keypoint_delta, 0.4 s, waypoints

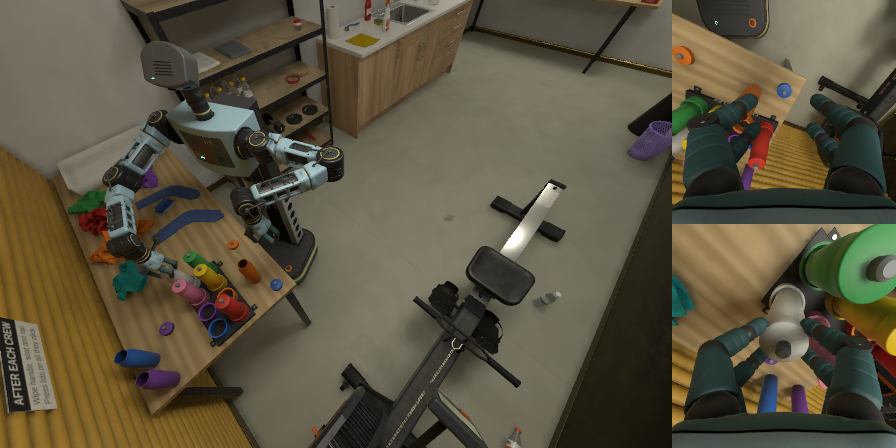R -726 878 384, 0 100 0, 100 0 -2, 31, tips 20 -23 129, 19 24 130, -19 26 130, -19 -26 131. L -304 767 458, 0 100 0, 93 0 -36, 54, tips 19 35 131, 19 -35 131, -19 -35 131, -19 35 131. Base. Camera 1869, -4 83 56, 100 5 0

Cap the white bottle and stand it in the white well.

R500504500515499500485499500t498526489i500460477m503457476r500542477 L500500500504500498496500502t501499499i500501499m500500499r500499500 B500500501
